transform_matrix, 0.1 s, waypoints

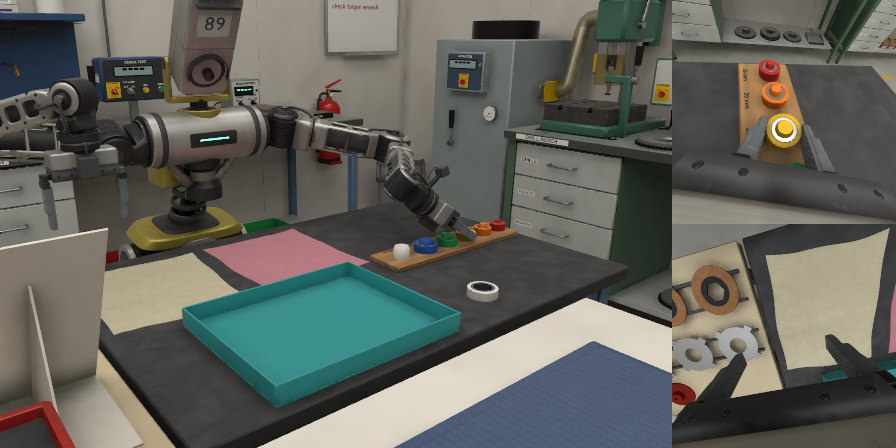R 309 -348 166, 0 0 -100, 0 100 0, 110. L 508 434 31, 28 75 -60, 94 -34 0, 45. Base. Camera 1395 -621 473, -76 58 -30, 61 80 0
right matrix: -1.000 -0.001 0.000 0.309 -0.001 1.000 0.000 -0.348 0.000 0.000 -1.000 0.166; gripper: 0.110
left matrix: 0.204 0.939 0.277 0.508 0.566 -0.344 0.749 0.434 0.799 0.004 -0.601 0.031; gripper: 0.045
base: 0.000 0.000 0.000

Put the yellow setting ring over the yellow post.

right matrix: -1.000 -0.001 0.000 0.310 -0.001 1.000 -0.001 -0.349 0.000 -0.001 -1.000 0.166
left matrix: 0.213 0.936 0.281 0.508 0.566 -0.353 0.745 0.434 0.797 0.001 -0.605 0.030; gripper: 0.049
